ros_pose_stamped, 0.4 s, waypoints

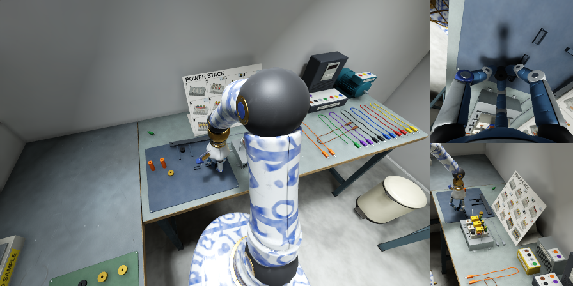R 430 38 53, 1 1 -100, 100 0 1, 18, tips 0 -17 146, 15 9 146, -15 9 146. Base. Camera 16 136 690, 64 -13 -76, -20 -98 0
pose: {position: {x: 0.4303, y: 0.0384, z: 0.0532}, orientation: {x: 0.706, y: 0.708, z: 0.005, w: 0.001}}
gripper: {position: 0.0182}
thumb: {thumb_x: 0.0000, thumb_y: -0.0173, thumb_z: 0.1464}
index: {index_x: 0.0146, index_y: 0.0087, index_z: 0.1463}
middle: {middle_x: -0.0147, middle_y: 0.0088, middle_z: 0.1463}
base: {forward: 0.0000, left: 0.0000, turn_left: 0.000}

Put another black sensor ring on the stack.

pose: {position: {x: 0.4576, y: -0.0893, z: 0.1284}, orientation: {x: 0.674, y: 0.739, z: -0.001, w: 0.002}}
gripper: {position: 0.0036}
thumb: {thumb_x: 0.0000, thumb_y: -0.0107, thumb_z: 0.1437}
index: {index_x: 0.0057, index_y: 0.0029, index_z: 0.1427}
middle: {middle_x: -0.0066, middle_y: 0.0041, middle_z: 0.1425}
base: {forward: -0.0001, left: 0.0000, turn_left: 0.000}
